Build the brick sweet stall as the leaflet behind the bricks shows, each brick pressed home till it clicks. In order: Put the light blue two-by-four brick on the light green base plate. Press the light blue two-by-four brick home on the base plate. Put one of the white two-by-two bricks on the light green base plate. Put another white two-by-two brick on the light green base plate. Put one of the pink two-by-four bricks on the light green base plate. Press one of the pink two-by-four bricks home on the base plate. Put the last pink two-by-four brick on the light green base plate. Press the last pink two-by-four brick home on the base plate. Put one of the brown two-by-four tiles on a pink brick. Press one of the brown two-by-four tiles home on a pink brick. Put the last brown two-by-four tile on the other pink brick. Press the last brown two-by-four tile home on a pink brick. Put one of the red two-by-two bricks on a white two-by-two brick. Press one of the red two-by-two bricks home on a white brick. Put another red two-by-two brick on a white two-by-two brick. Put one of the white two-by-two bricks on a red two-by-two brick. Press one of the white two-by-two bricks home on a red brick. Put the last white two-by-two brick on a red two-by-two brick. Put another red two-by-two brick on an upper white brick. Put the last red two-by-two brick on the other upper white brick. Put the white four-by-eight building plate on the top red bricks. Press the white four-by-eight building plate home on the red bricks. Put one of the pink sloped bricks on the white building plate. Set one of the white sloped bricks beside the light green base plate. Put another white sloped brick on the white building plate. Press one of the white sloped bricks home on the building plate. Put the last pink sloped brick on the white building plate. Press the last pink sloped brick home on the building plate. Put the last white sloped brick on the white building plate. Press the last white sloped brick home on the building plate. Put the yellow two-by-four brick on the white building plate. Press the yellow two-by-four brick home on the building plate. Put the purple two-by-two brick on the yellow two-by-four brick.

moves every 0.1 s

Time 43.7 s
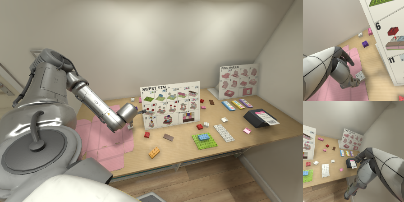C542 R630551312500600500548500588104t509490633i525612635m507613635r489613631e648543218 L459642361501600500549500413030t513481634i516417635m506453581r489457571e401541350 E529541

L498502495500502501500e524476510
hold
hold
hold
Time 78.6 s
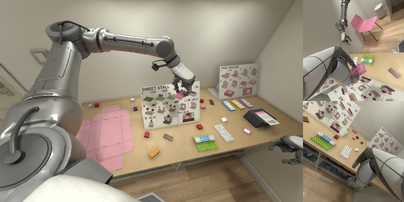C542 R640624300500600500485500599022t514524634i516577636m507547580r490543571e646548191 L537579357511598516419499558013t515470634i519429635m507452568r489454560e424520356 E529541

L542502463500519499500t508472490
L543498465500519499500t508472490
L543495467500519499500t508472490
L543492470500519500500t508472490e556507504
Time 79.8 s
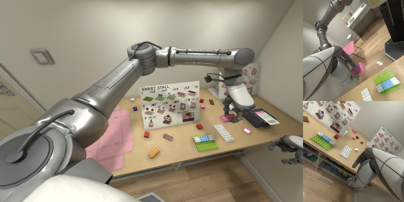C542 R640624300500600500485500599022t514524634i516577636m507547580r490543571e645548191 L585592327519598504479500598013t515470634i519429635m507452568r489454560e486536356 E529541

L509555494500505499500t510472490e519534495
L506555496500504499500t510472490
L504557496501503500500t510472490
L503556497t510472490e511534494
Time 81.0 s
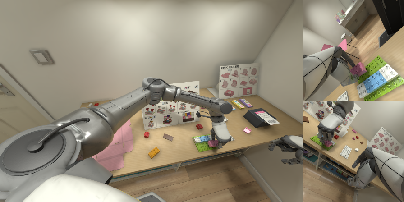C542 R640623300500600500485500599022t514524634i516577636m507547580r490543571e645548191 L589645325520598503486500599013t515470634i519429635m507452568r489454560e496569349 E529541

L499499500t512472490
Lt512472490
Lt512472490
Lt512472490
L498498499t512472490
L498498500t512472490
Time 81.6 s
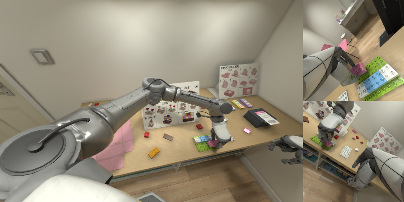C542 R640623300500600500485500599022t514524634i516577636m507547580r490543571e645548191 L589645325520598503486500599013t515470634i519429635m507452568r489454560e496569349 E529541

L498498500t512472490
Lt513472490
Lt513472489
Lt513472489
L500500499500498500500t513472490
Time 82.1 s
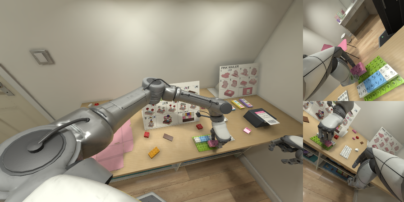C542 R640623300500600500485500599022t514524634i516577636m507547580r490543571e645548191 L589645325520598503486500599013t515470633i519429635m507452568r489454560e496569349 E529541

L502503499500493500500t513472490
L502507499499492500500t513472490
L500510500t513472490
L498511500t514472490
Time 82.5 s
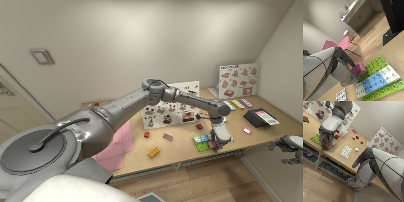C542 R640623300500600500485500599022t514524634i516577636m507547580r490543571e645548191 L590648325519598503478501598013t515470633i519429635m507452568r489454560e495571349 E529541

L498509500t514472490
L499506500t514472490
L499504499t514472490
Lt514472490
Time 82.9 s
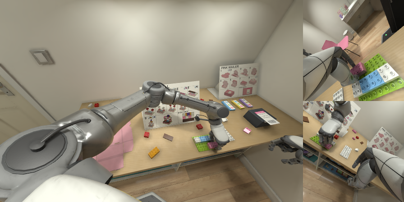C542 R640623300500600500485500599022t514524634i516577636m507547580r490543571e645548191 L590651326519598503478501598013t515470633i519429635m507452568r489454560e496573348 E529541

L497500499t514472490
Lt514472490
L498499498t514472490
L500499498t514472490
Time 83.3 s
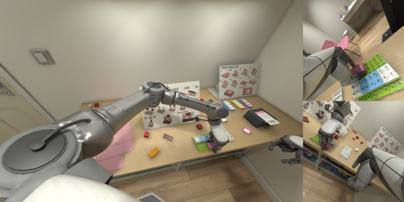C542 R640623300500600500485500599022t514524634i516577636m507547580r490543571e645548191 L590651325519598503478501598013t515470633i519429635m507452568r489454560e495574349 E529541

L501499499t514472490
L501499501t514472490
L500500502t514472490
L498500502t514472490e504499498
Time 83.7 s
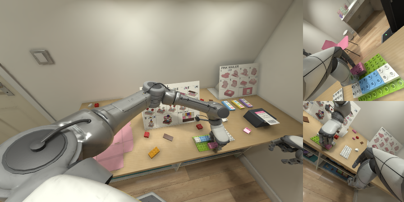C542 R640623300500600500485500599022t514524634i516577636m507547580r490543571e645548191 L591651326519598503478501598013t515470633i519429635m507452568r489454560e496574348 E529541

L496499501t514472490
L495499500t514472490
L496500497t514472490
Lt514472490
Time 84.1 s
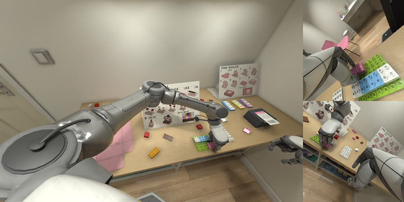C542 R640624300500600500485500599022t514524634i516577636m507547580r490543571e645548191 L590652326519598503478501598013t515470633i519429635m507452568r489454560e495573349 E529541

L500500498t514472490
L501501500t514472490
L501502500t514472490
L499503500t514472490
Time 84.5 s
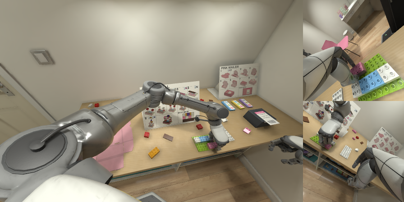C542 R640624300500600500485500599022t514524634i516577636m507547580r490543571e646548191 L590652326519598503478501598013t515470633i519429635m507452568r489454560e496573349 E529541

L499504500t514472490
Lt514472490
L499501500t514472490
L499500500t508485496i500515495
Lt500500499i500501500
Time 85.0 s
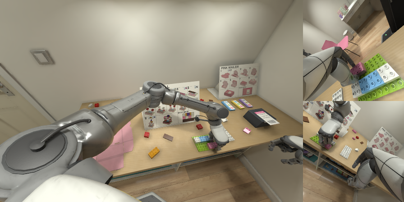C542 R640624300500600500485500599022t514524634i516577636m507547580r490543571e645549191 L590652326519598503478501598014t515470633i519428635m507452568r489454560e496574348 E529541

Lt500501500i500499500
L499500499
Lt500501500i501500500
Li501500500
L499496499t500503500i501498500
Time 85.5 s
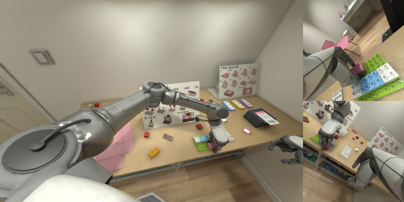C542 R640624300500600500485500599022t514524634i516577636m507547580r490543571e645548191 L590652326519598503478501598017t515472633i520427636m507452568r489454560e496574348 E529541

L499491499i500497500
L498486499i500498500
L497484499t500502500i499500500m500500501r500500501
L497487499i498500500m500501506r500502505
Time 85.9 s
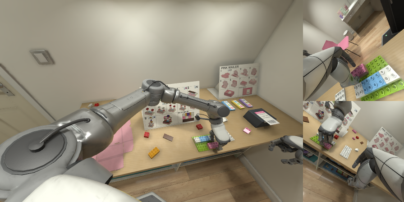C542 R640624300500600500485500599022t514524634i516577636m507547580r490543571e645548191 L590648325519598504478501598021t514475633i520424636m507452568r489454560e495571350 E529541

Lt500501501i497500500m500502508r500503507
Lt500500501m500502508r500503507
Li498501500m500500507r500501507
Lt501496500i499504500
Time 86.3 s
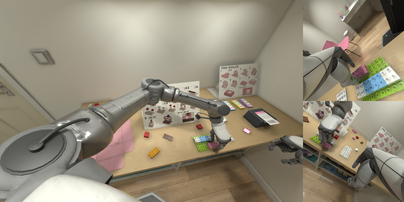C542 R640624300500600500485500599022t514524634i516577636m507547580r490543571e645548191 L590646325519598503478501598020t514476634i517424636m507454577r489457569e495570350 E529541

Lt501495500i499505500
Lt501495500i500506500
Lt501496500i500506500
Lt501496500i501506500
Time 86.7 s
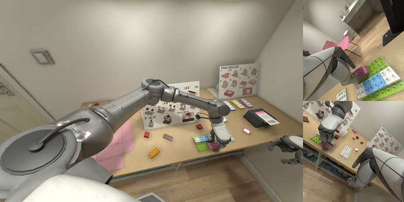C542 R640624300500600500485500599022t514524634i516577636m507547580r490543571e645548191 L590646325519598503478501598012t515470634i516430636m507453580r489457571e495570350 E529541

Lt501496500i501506500
Lt501496500i501506500
Lt500496500i500506500
Lt500496500i500506500
